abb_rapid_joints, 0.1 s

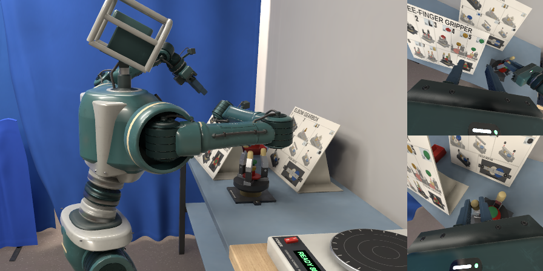R joints 92 16 -90 106 -136 72 73, 519 71 198, 70 31 -65, 41 -91 1, 19. L joints 117 74 -78 124 -92 83 43, 442 280 366, 70 -13 -70, -17 -99 1, 50. Torso joints 398. Base. Camera -377 -1155 580, 49 84 -23, 87 -50 3
T_ROB_R: MoveAbsJ [91.7,15.6,-90.1,105.7,-135.5,72.0,73.4], vmax, fine, tool0;
T_ROB_R: g_MoveTo 18.8;
T_ROB_L: MoveAbsJ [117.0,74.3,-78.4,124.5,-92.4,82.6,43.2], vmax, fine, tool0;
T_ROB_L: g_MoveTo 49.6;
Set_torso [398.2];
Set_base [0.0,0.0,0.0];

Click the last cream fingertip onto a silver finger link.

T_ROB_R: MoveAbsJ [90.8,15.8,-90.6,105.9,-136.7,71.7,73.9], vmax, fine, tool0;
T_ROB_R: g_MoveTo 0.0;
